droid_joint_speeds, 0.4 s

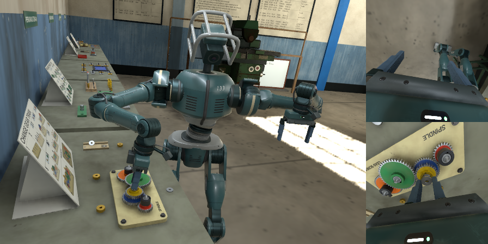R joints 81 44 -82 93 -104 99 -51, 503 -257 88, 3 -18 -98, 99 14 0, 27. L joints 148 95 -122 132 -75 112 -139, 272 373 208, -1 0 -100, 0 -100 0, 110. Torso joints 399. Base. Camera 1277 -156 607, -94 5 -34, 2 99 10

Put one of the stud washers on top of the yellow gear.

[-0.04, 0.00, -0.02, -0.01, -0.03, -0.05, 0.00, 0.86, 0.00, 0.00, 0.00, 0.00, 0.00, 0.00, 0.00, 0.00, 0.000, 0.000, 0.000, 0.000]
